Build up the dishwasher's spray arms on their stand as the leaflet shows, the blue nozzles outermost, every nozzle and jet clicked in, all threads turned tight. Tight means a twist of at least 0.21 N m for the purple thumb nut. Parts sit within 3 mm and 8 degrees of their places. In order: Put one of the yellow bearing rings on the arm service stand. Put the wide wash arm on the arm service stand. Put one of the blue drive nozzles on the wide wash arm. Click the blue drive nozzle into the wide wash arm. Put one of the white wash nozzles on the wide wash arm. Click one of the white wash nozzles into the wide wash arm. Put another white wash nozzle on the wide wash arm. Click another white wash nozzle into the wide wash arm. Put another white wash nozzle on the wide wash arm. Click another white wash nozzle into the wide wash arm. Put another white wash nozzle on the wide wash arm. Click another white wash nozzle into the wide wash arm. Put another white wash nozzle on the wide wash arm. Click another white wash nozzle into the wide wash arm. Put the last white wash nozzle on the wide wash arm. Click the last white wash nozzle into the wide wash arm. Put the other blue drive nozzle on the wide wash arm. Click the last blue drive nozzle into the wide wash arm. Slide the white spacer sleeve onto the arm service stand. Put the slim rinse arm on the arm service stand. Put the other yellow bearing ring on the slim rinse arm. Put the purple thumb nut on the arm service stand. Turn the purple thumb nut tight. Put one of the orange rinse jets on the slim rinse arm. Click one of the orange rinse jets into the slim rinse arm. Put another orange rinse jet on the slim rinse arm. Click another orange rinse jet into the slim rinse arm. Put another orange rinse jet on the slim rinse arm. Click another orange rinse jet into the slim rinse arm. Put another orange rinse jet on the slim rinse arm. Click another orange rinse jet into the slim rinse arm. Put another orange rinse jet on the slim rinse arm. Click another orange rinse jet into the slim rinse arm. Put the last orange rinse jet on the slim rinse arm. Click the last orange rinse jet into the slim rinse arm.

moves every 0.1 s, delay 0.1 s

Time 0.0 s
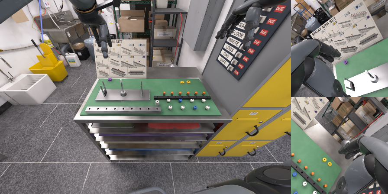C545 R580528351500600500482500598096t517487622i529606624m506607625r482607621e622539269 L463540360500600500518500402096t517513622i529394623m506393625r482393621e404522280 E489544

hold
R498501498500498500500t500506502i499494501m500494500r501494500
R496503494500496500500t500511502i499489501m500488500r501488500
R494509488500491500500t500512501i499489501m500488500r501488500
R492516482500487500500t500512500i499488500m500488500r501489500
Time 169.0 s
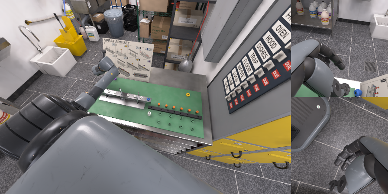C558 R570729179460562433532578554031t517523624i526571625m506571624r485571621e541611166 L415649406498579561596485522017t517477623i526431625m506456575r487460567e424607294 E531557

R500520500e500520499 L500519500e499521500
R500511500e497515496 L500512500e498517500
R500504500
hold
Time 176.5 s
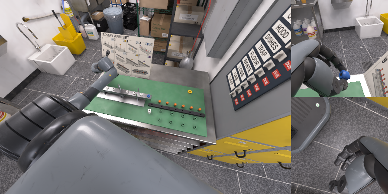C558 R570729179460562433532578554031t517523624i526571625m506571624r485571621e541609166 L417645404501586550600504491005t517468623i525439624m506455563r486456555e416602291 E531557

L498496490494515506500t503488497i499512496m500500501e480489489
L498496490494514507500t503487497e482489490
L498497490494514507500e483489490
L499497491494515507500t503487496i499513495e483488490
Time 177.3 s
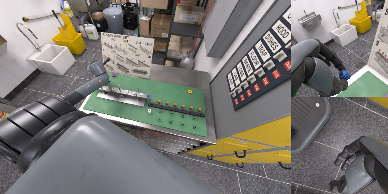C558 R570729179460562433532578554031t517523624i526571625m506571624r485571621e541609166 L415642395501594534584518448005t517468623i525439624m506455563r486457557e401591282 E531557

L499496490494515506500
L499496490494515506500
L499497490495515507500
L498497490495514507500e487480494
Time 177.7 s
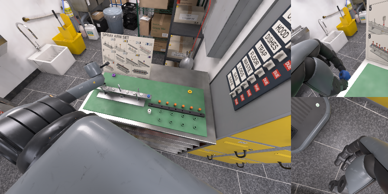C558 R570729179460562433532578554031t517523624i526571625m506571624r485571621e541609166 L414641390498596526567521429005t517468623i525439624m506455563r486457557e395584278 E531557

L499497490494514507500e487478496
L499497490494515507500e488477496
L499497490494515506500
L499496490494515506500
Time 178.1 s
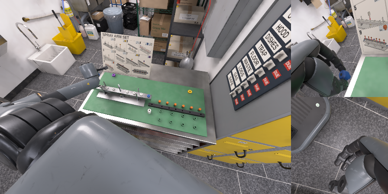C558 R570728179460562433532578554031t517523624i526571625m506571624r485571621e541609165 L414639386493598519548520414005t517468623i525439624m506455563r486457557e390575276 E531557

L499497490494514507500
L499497490495514507500
L499497491495514507500
L499497490494515507500
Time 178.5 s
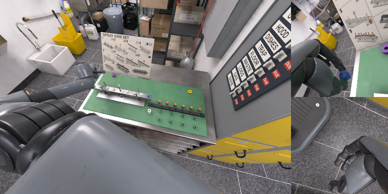C558 R570729179460562433532578554031t517523624i526571625m506571624r485571621e541609165 L413638381486598513526517405005t517468623i525439624m506455563r486457557e386566275 E531557

L499496490494515506500
L499497490494514506500e496475501
L498499487495513506500e496477497
L497503482495512505500e497488491
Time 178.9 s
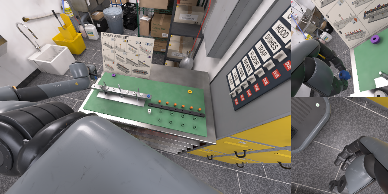C558 R570729179460562433532578554031t517523624i526571625m506571624r485571621e541609166 L412637376479597509504510401005t517468623i525439624m506455563r486457557e384556274 E531557

L496507479497508504500e497502481
L496508480499503502500e499514478
L496507485e500514482
Le500506491
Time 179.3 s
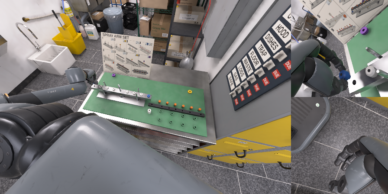C558 R570729179460562433532578554031t517523624i526571625m506571624r485571621e541609166 L410640369476597508496508400005t517468623i525439624m506455563r486457557e384559266 E531557

L500501499
hold
hold
L500501500
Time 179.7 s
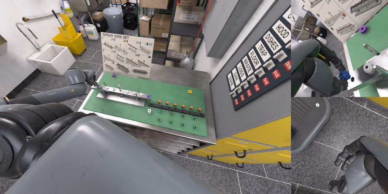C558 R570729179460562433532578554031t517523624i526571625m506571624r485571621e541609165 L410640368476597508496507400005t517468623i525439624m506455563r486457557e384559265 E531557

L499503499499501500500
L499505499
L500506500
L500506500
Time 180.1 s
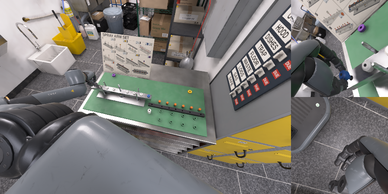C558 R570729179460562433532578554031t517523624i526571625m506571624r485571621e541609165 L410642368476597507496507400005t517468623i525439624m506455563r486457557e384560266 E531557

L499505501
L498504502
L499504501
L500504500
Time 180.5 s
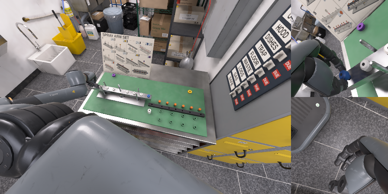C558 R570729179460562433532578554031t517523624i526571625m506571624r485571621e541609166 L409644368476597507495507400005t517468623i525439624m506455563r486457557e384561266 E531557

L500504500
L500504499
L500500500t504484495i499515495
Lt504481493i499518493
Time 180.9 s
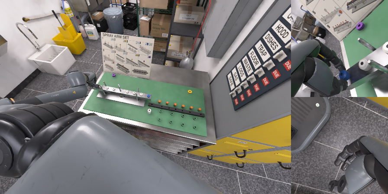C558 R570729179460562433532578554031t517523624i526571625m506571624r485571621e541609166 L409644369476597508495507400004t516468623i525439624m506455563r486457557e384562267 E531557

hold
Li498519493
hold
hold
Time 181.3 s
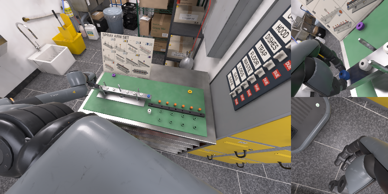C558 R570729179460562433532578554031t517523624i526571625m506571624r485571621e541609165 L409644369476597507495507400003t516467622i525439625m506455563r486457557e384562266 E531557

Lt505482494
L500500499t504489497i499512496m500500499r500500499
Lt504490497i499511496
L499501499
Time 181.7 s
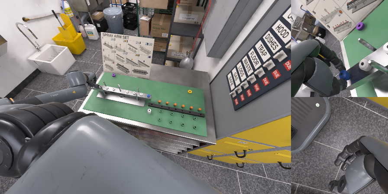C558 R570729179460562433532578554031t517523624i526571625m506571624r485571621e541609165 L409644368476597508495507400004t516467623i525439625m506455563r486457556e384562266 E531557

L499502499t504491498i499510497
L500503499m500500501r500500501
L500504500t504487496i499513495
L499505500t504485495i499516494
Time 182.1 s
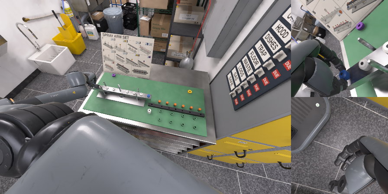C558 R570729179460562433532578554031t517523624i526571625m506571624r485571621e541609166 L409645368476597508495507400004t516467623i525439625m506455563r486457556e384562266 E531557

Lt504483494i498518493
Lt504480493i498521491
Lt505477491i498524489
Lt506476491i498525489
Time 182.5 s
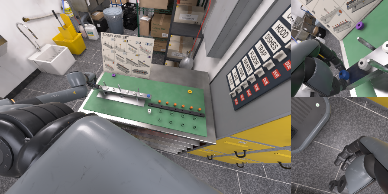C558 R570729179460562433532578554031t517523624i526571625m506571624r485571621e541609166 L409645368476597508495507400003t515466622i525439625m506455563r486457557e384563266 E531557

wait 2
L499504499t507477491i498524489
Lt507479492i498523490
L500505500t507480493i498522491
L500506500t507481493i498521491
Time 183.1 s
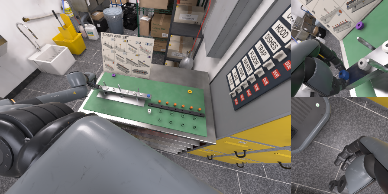C558 R570729179460562433532578554031t517523624i526571625m506571624r485571621e541609166 L409645369476597508495507400002t515466622i525439625m506455563r486457557e384563266 E531557

hold
Lt507482494i498520492
hold
hold
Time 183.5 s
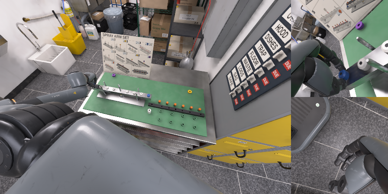C558 R570729179460562433532578554031t517523624i526571625m506571624r485571621e541609166 L409645369476597508495507400003t515466622i525439625m506455563r486457557e384563267 E531557

hold
L499502499t504491498i499510497
L499500499t500499500i500501500
Lt500501500i500499500
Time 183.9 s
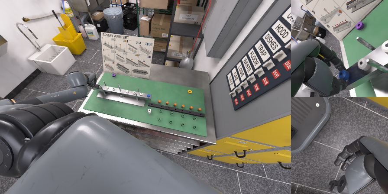C558 R570729179460562433532578554031t517523624i526571625m506571624r485571621e541609166 L409645368476597508495507400004t515467623i525438625m506455563r486457557e384563266 E531557

Lt500501500i500499500
Lt500502500i500498500
Lt500503500i500498500
Lt501510500i501492499m500501504r500502504
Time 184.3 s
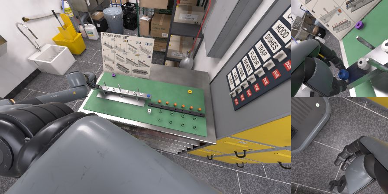C558 R570728179460562433532578554031t517523624i526571625m506571624r485571621e541609165 L409645368476597507496506400008t514469623i525435625m506455563r486457557e384563266 E531557

Li501492500m500500506r500503506
L500499501t502508501m500500506r500502507
L500498500i500498500m500500506r500501505
L500492500m500501505r500500504
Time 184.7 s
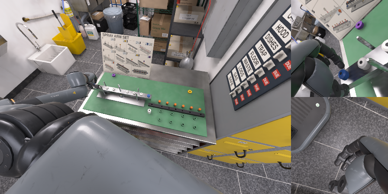C558 R570728179460562433532578554031t517523624i526571625m506571624r485571621e541609165 L409645368476597507495507400021t516479624i526428625m506456571r487459564e384562266 E531557

L500486500499501499500m500501504
L500483500498504495500e497483498
L500484500496507491500m500500501e497482496
L500487501495509489500e498482500
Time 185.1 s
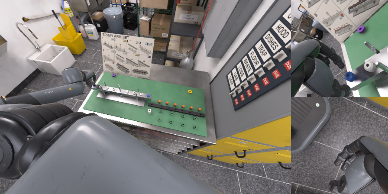C558 R570729179460562433532578554031t517523624i526571625m506571624r485571621e541609165 L409639368483598506490504401021t516480624i526428625m506457574r487459566e383556265 E531557

L500489501495509488500e498476503
L500491501495508490500e499477507
L501493501496507492500e499483508
L500495501498504495500
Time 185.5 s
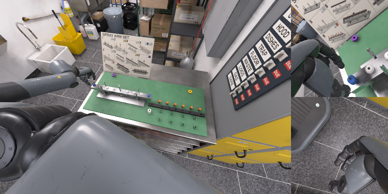C558 R570728179460562433532578554031t517523624i526571625m506571624r485571621e541609165 L410635368498600500478500402021t516480624i526428625m506456575r487459566e383547267 E531557

hold
hold
hold
Lt500501500i500498501m500500501
Lt500508501i501490502m500499512
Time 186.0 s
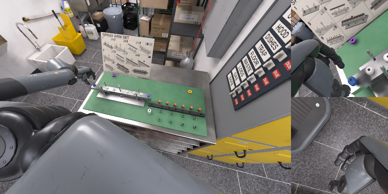C558 R570728179460562433532578554031t517523624i526571625m506571624r485571621e541609165 L410634368500600500477500403021t516480624i526427625m506456575r487459566e383546268 E531557

Lt500519501i502480502m500485534
Lt500528499i503472498m500455546
Lt501525497m500442535
Li501486497m500454515
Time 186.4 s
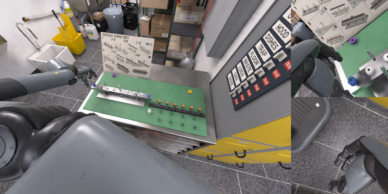C558 R570728179460562433532578554031t517523624i526571625m506571624r485571621e541609165 L410634368500600500477500403081t517506624i528400625m506418623r487459566e383546268 E531557

Lm500475501
hold
hold
hold
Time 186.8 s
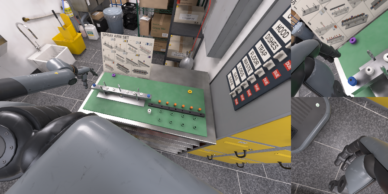C558 R570728179460562433532578554031t517523624i526571625m506571624r485571621e541609165 L410634368500600500477500403096t517513622i529395624m506393624r487459566e383546268 E531557

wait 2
L500504500t500492502i500502501m500503501
L500508500t500486502i499508501m500508501e500514498
L500509500t499483501i499511500m500512500e500517495
L500508499i499511500m500511500e500514496
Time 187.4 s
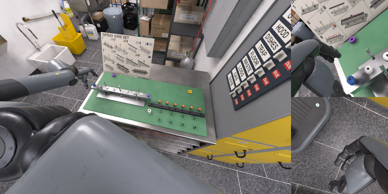C558 R570728179460562433532578554031t517523624i526571625m506571624r485571621e541609165 L410636368500600500477500403086t517502624i528401625m506398625r487459566e383550267 E531557

L500506499t500490500i499510500m500511500e500507497
Lt500489500i499512500m500512500e500502498
Lt500485500i499511500m500512500
Lt500487500i499511500m500512500
